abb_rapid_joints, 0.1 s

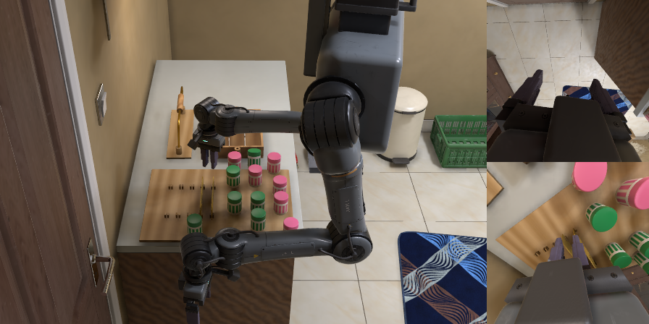R joints 3 2 -5 89 31 -93 72, 441 -264 951, 0 -1 -100, -99 15 0, 20. L joints -17 -5 17 113 7 -95 -24, 310 344 972, 0 0 -100, 0 -100 0, 94. Torso joints 670. Base. Camera -6 1328 2253, 16 -77 -62, -98 -21 1
T_ROB_R: MoveAbsJ [3.0,1.5,-5.1,89.4,31.4,-92.9,72.2], vmax, fine, tool0;
T_ROB_R: g_MoveTo 19.9;
T_ROB_L: MoveAbsJ [-17.4,-4.7,16.7,112.9,6.9,-95.0,-24.2], vmax, fine, tool0;
T_ROB_L: g_MoveTo 94.0;
Set_torso [669.8];
Set_base [0.0,0.0,0.0];

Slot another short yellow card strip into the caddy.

T_ROB_R: MoveAbsJ [3.4,1.1,-11.0,89.1,29.8,-92.8,71.2], vmax, fine, tool0;
